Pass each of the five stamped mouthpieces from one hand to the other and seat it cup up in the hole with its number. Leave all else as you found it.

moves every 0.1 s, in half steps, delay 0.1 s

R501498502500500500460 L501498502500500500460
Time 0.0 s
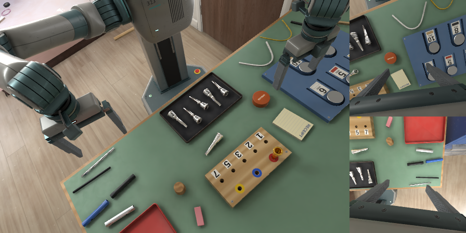C559 R423638306500600500411500455128e356587357 L570655359500600500589500545128e598599439

R506500508500500500460 L497498504501496502460
R514504515500498500460 L492496502504492504460
R524508526501496502460 L486494503509484509460
R535512534501494502460 L480490501513476512470
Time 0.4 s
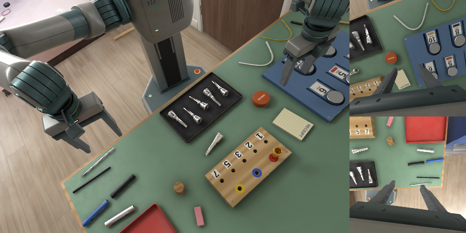C559 R424638307500600500411500454074e357587357 L569655359498600501588501548060e598599438

R547518544503494501464 L475488499516470514500
R556524554503492501500 L471486496518466518500
R565528562504490503500e531492487 L470484497521464519500
R569530566504490503500e538488486 L467484496521462519500
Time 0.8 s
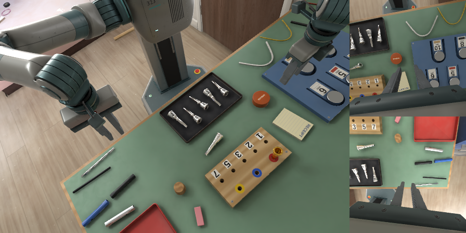C559 R432642315499600501413499450024e359587356 L565653358488599510578503563044e594599434

R573530569504490503500e544486485 L467484496521462519500
R574532570505490502500e547490483 L467484496521462519500
R573532569505488502500e551492481 L467484496520462521500
R573532569504488500500e555492481 L467484496520462521500
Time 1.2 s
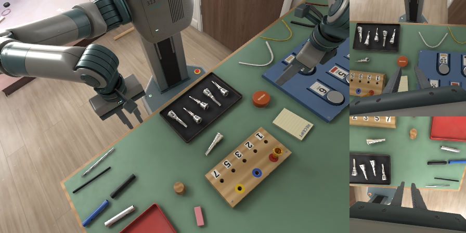C559 R444648326496600503416499445024e366585354 L559650357474595518561502579044e591600428

R573532569503490501500 L467484496522462521500
R573532569503490501500 L466482495521462519500
R573530569504490503500 L465482493521462519500
R573532569505488502500e575494480 L465482493521462519500
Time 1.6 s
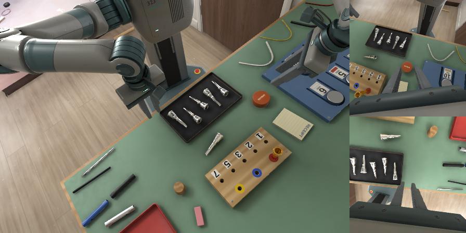C559 R457654337495600504420499440024e375583351 L554647355458588521541497591044e588602425

R574532570505490502500 L465482493521462519500
R573532569504490500500 L467482492519462520500
R573534569503490501500 L467480492520462521500
R572534567503488501500e586500488 L467482492520462521500
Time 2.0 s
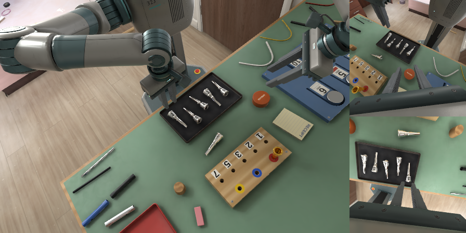C559 R469659349493600507424499435024e388581348 L548645354444580521520489597044e588605424

R569534566504490503500e587502490 L467480492522462521500
R565534562505490502500e583504492 L468480489521462519500
R556530554504492500500 L469480491519464520500
R545528545503492501500 L470482490518466518500
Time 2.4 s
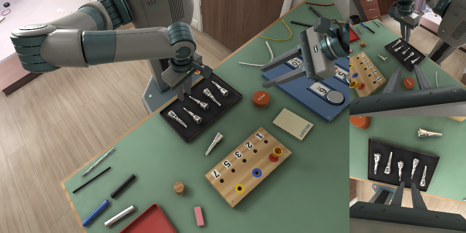C559 R481666360491599508428499430024e402581347 L542642351431570516500478598044e590607425

R531526531 L476486492514472515500e513510512
R516524519 L479488493513478512500
R504518509 L485492496509486509500
L491494500504492504500
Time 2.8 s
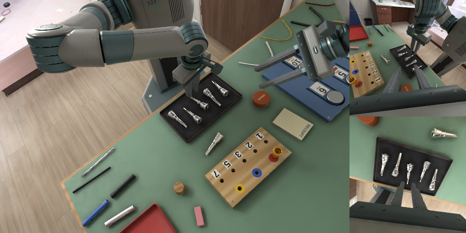C559 R486670365490599509430499428024e411583346 L538639350423563510487469594044e593609428

hold
hold
hold
hold
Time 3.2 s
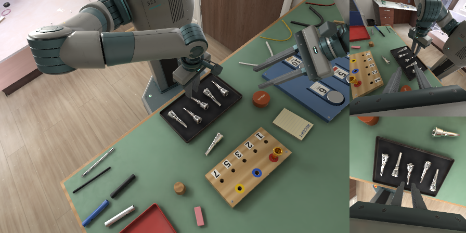C559 R486671365490599509430499428024e411583345 L538639350422562509485468593044e593609429

hold
hold
R498496501 L495498503
hold
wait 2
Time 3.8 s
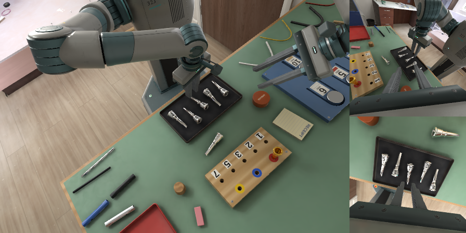C559 R486671365490599509430499428024e411583345 L538639350422562509485468594044e593609429

R498500501 L499498503
R498512501
R498528501502500499500
R498542501
R498548501e510526488
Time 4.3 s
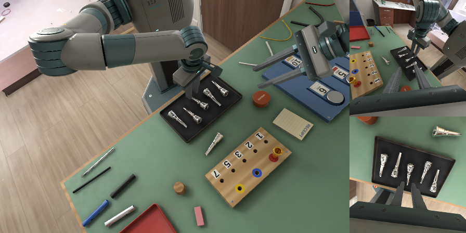C559 R486674365490599509430500428024e411584345 L538639350422562509485468594044e594609429

R496544502
R499532503
hold
R499506503
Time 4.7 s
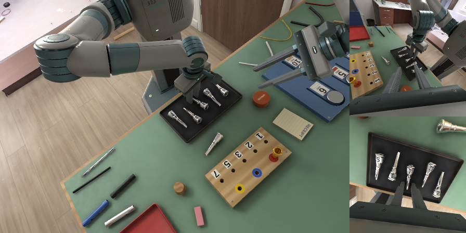C559 R486681365490599510430500428024e413588343 L538639350422562509485468594044e594609429

hold
hold
hold
R498498501499500498476
hold
